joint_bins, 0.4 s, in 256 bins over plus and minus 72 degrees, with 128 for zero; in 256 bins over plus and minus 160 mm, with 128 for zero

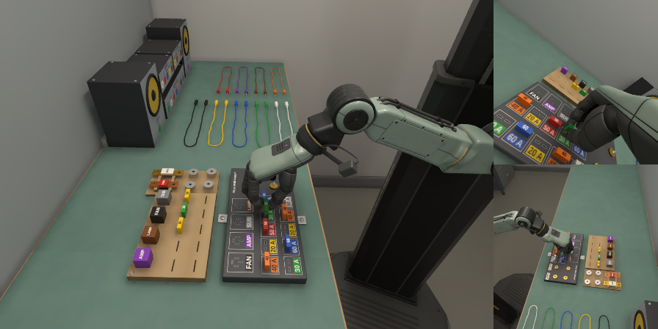R joints 67 -7 118 0 -71 1, 273 -410 60, 2 -4 -100, 38 -92 5, 2, tips 19 45 148, 31 67 150, 7 67 150, -13 51 67. Torso joints 754. Base. Camera 692 -286 525, -72 -29 -63, -39 92 2

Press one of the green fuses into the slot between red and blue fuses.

127 128 126 125 130 133 0 128 128 128 128 128 128 128 128 128 128 128 128 128 128 128 128
